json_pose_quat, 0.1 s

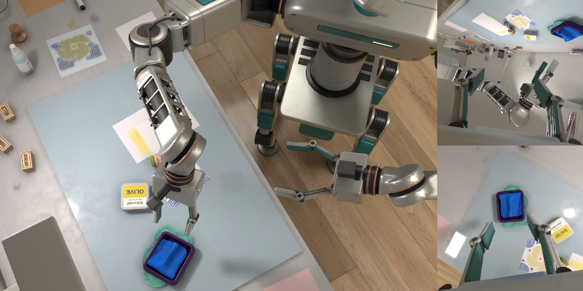R 797 -315 183, 35 -3 -93, -8 -100 0, 70. L 622 -92 262, 0 -94 -34, 100 0 0, 103. Camera 1065 -130 1372, -38 -11 -92, -28 96 1
{"right": {"position": [0.797, -0.315, 0.183], "rotation": [0.007, 0.983, -0.041, 0.181], "gripper": 0.070}, "left": {"position": [0.622, -0.092, 0.262], "rotation": [0.406, 0.580, 0.578, -0.406], "gripper": 0.103}}

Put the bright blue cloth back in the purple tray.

{"done": true}
